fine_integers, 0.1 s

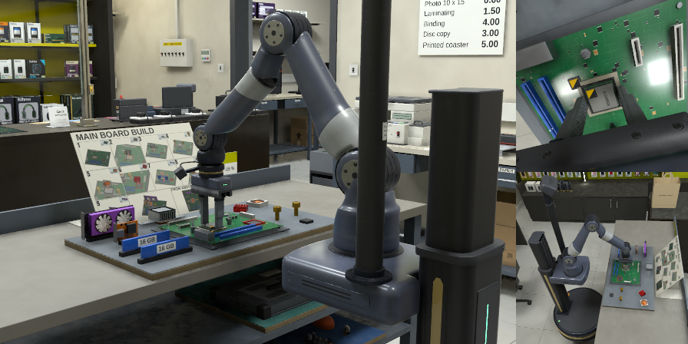R 495 76 51, 0 0 -100, 100 0 0, 46. Base. Camera -766 1138 469, 71 -69 -17, -70 -72 0
49520,7571,5102,22185,22220,-19,4596,0,0,0

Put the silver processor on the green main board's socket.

49526,7558,5238,22188,22218,-10,4595,-2,0,0
